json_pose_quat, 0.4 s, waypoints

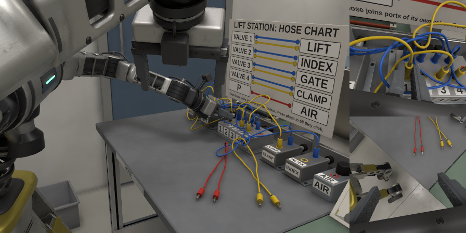R 356 -207 318, 10 51 -85, 96 -28 -5, 100. L 600 325 74, 86 16 -48, 17 -98 0, 12. Base. Camera 287 -673 431, 12 94 -33, 99 -12 0
{"right": {"position": [0.356, -0.207, 0.318], "rotation": [0.183, -0.774, -0.572, -0.202], "gripper": 0.100}, "left": {"position": [0.600, 0.325, 0.074], "rotation": [0.046, -0.856, -0.075, -0.509], "gripper": 0.012}, "base": [0.000, 0.000, 0.000]}

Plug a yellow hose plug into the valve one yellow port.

{"right": {"position": [0.358, -0.206, 0.318], "rotation": [0.183, -0.774, -0.572, -0.201]}, "left": {"position": [0.598, 0.325, 0.050], "rotation": [0.042, -0.869, -0.077, -0.486], "gripper": 0.000}}
